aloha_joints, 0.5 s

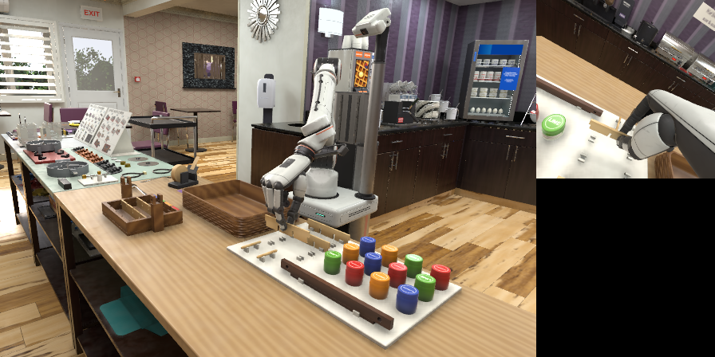R joints -35 12 110 -55 36 70, 611 306 875, 8 11 -99, 99 -14 7, 0, tips 22 57 176, 24 78 178, 9 64 90, -15 61 79, -31 60 72. Torso joints 374. Base. Camera 1314 938 1248, -68 -69 -25, -72 70 3
[-0.607, 0.202, 1.915, -0.965, 0.628, 1.223, 0.00, 0.022, 0.057, 0.176, 0.024, 0.078, 0.178, 0.009, 0.064, 0.090, -0.015, 0.061, 0.079, -0.031, 0.060, 0.072, 0.374, 0.000, 0.000, 0.000]

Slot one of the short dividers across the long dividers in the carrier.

[-0.517, 0.113, 1.834, -0.911, 0.839, 1.074, 0.00, 0.023, 0.070, 0.172, 0.026, 0.065, 0.173, 0.009, 0.063, 0.090, -0.015, 0.061, 0.079, -0.031, 0.059, 0.072, 0.374, 0.000, 0.000, 0.000]
